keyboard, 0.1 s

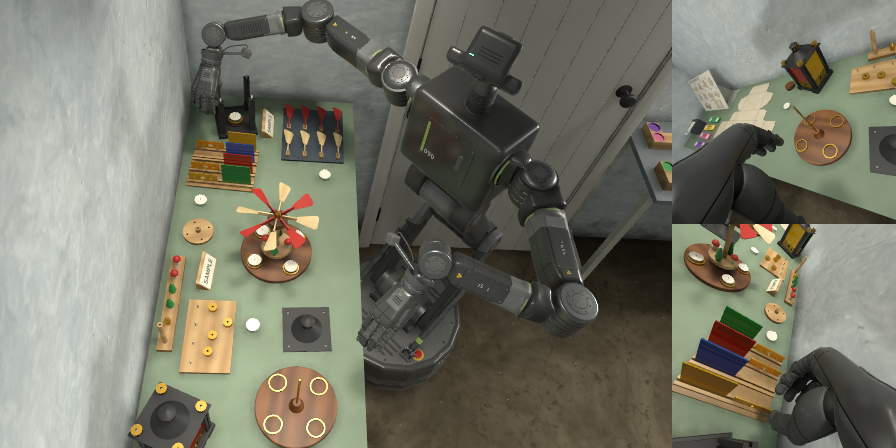R -245 1337 1358, 1 100 7, -22 7 -97, 18, tips 15 30 125, 21 64 126, 4 63 126, -13 64 121, -28 66 109. L 226 1235 600, 0 100 0, 74 0 68, 96, tips 15 12 123, 21 -106 124, 4 -106 125, -13 -107 122, -28 -104 102. Base. Camera 1521, 8 81 57, 99 -10 0

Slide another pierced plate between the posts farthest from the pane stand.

R> f9 s4 q4 x1
